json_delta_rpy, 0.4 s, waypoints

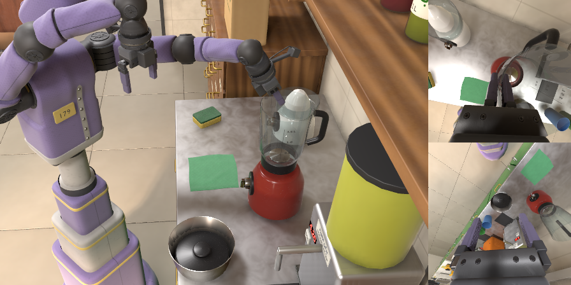R 325 60 1360, 0 0 -100, 0 100 0, 68. L 496 393 1207, 33 39 -86, 82 -57 5, 7. Camera 1006 -475 1921, -49 57 -66, 76 65 0

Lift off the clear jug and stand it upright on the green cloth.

{"right": {"position": {"x": -2.2, "y": -0.5, "z": 0.7}}, "left": {"position": {"x": -66.9, "y": -4.2, "z": 23.4}, "rotation": {"roll": -0.1, "pitch": -1.2, "yaw": -4.3}, "grip": 0.00}}
